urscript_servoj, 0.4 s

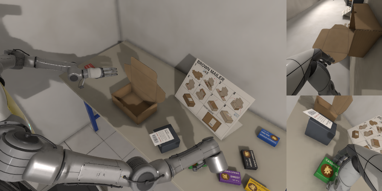R joints 41 34 -6 39 70 -73 -78, 695 -453 875, 0 -1 -100, 52 85 -1, 52, tips 13 15 134, 25 83 135, 7 84 135, -11 84 132. L joints 22 59 -49 83 -118 -19 133, 676 316 977, 86 10 -51, -37 81 -46, 104, tips 9 10 133, 25 -112 135, 6 -112 135, -12 -113 131. Torso joints 902. Base. Camera 192 -644 1890, 43 53 -73, 77 -64 -1
servoj([0.7141, 0.6002, -0.1125, 0.6852, 1.2296, -1.2757, -1.3595]) # right
rq_move(127) # right
set_thumb([0.013, 0.015, 0.134]) # right
set_index([0.025, 0.083, 0.135]) # right
set_middle([0.007, 0.084, 0.135]) # right
set_ring([-0.011, 0.084, 0.132]) # right
servoj([0.3853, 1.0214, -0.8564, 1.4412, -2.0548, -0.3229, 2.3159]) # left
rq_move(0) # left
set_thumb([0.009, 0.010, 0.133]) # left
set_index([0.025, -0.112, 0.135]) # left
set_middle([0.006, -0.112, 0.135]) # left
set_ring([-0.012, -0.113, 0.131]) # left
set_torso([0.902])
set_base([0.000, 0.000, 0.0000])

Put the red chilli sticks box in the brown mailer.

servoj([0.6855, 0.6122, -0.1033, 0.7687, 1.2211, -1.3003, -1.3084]) # right
rq_move(163) # right
set_thumb([0.014, 0.037, 0.131]) # right
set_index([0.024, 0.071, 0.134]) # right
set_middle([0.006, 0.078, 0.134]) # right
set_ring([-0.011, 0.081, 0.131]) # right
servoj([0.2975, 0.9697, -0.7323, 1.4522, -1.9759, -0.2762, 2.1691]) # left
set_thumb([0.008, 0.010, 0.133]) # left
set_middle([0.006, -0.113, 0.135]) # left
